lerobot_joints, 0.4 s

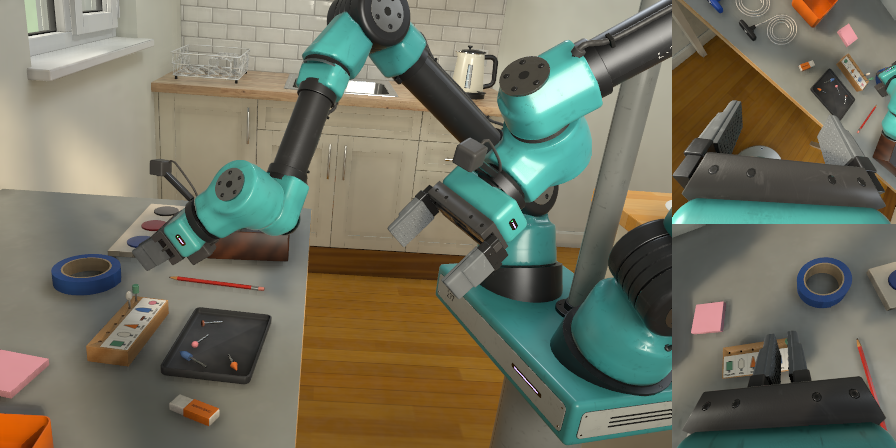R joints -19 48 108 -113 50 -47, 742 -51 111, 74 -31 -60, -38 -93 1, 12. L joints -5 -4 133 98 -21 89, 429 259 236, 71 6 -70, 26 -95 18, 94. Camera 714 824 509, -27 -89 -37, -96 26 7
{"right_j1.pos": -18.6, "right_j2.pos": 48.2, "right_j3.pos": 107.5, "right_j4.pos": -113.2, "right_j5.pos": 50.0, "right_j6.pos": -46.8, "right_grip.pos": 13, "left_j1.pos": -5.3, "left_j2.pos": -3.5, "left_j3.pos": 133.4, "left_j4.pos": 98.2, "left_j5.pos": -21.5, "left_j6.pos": 88.6, "left_grip.pos": 100}

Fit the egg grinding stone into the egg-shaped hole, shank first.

{"right_j1.pos": -18.3, "right_j2.pos": 52.6, "right_j3.pos": 104.4, "right_j4.pos": -117.4, "right_j5.pos": 51.9, "right_j6.pos": -43.3, "right_grip.pos": 13, "left_j1.pos": -5.3, "left_j2.pos": -3.5, "left_j3.pos": 133.4, "left_j4.pos": 98.3, "left_j5.pos": -21.4, "left_j6.pos": 88.6, "left_grip.pos": 100}
